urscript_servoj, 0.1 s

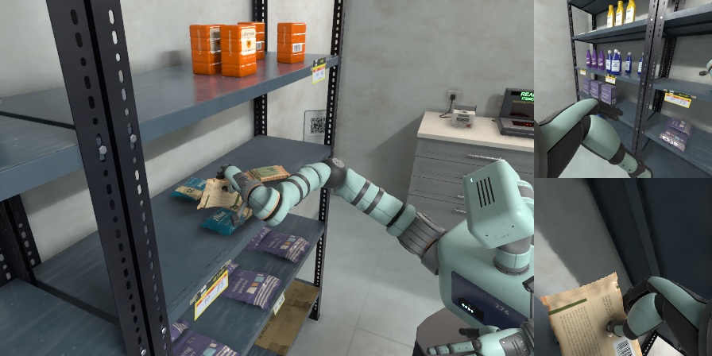R joints 140 81 -112 87 72 -137 134, 604 -528 1174, 9 -87 -49, 17 -47 87, 13, tips 13 20 105, 18 46 105, 3 46 105. L joints 96 84 -31 144 99 -77 140, 432 74 1072, 14 -76 -63, -99 -10 -10, 81, tips 13 10 103, 18 -89 104, 3 -89 105. Torso joints 106. Camera 928 311 1592, -44 -79 -42, -88 48 0
servoj([2.4510, 1.4181, -1.9597, 1.5234, 1.2551, -2.3967, 2.3326]) # right
rq_move(213) # right
set_thumb([0.013, 0.020, 0.105]) # right
set_index([0.018, 0.046, 0.105]) # right
set_middle([0.003, 0.046, 0.105]) # right
servoj([1.6823, 1.4629, -0.5434, 2.5162, 1.7279, -1.3513, 2.4406]) # left
rq_move(0) # left
set_thumb([0.013, 0.010, 0.103]) # left
set_index([0.018, -0.089, 0.104]) # left
set_middle([0.003, -0.089, 0.105]) # left
set_torso([0.106])

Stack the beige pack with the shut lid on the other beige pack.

servoj([2.4498, 1.4209, -1.9619, 1.5239, 1.2480, -2.3912, 2.3299]) # right
rq_move(255) # right
set_thumb([0.014, 0.032, 0.102]) # right
set_index([0.017, 0.042, 0.103]) # right
set_middle([0.003, 0.043, 0.104]) # right
servoj([1.6837, 1.4614, -0.5447, 2.5164, 1.7276, -1.3530, 2.4422]) # left
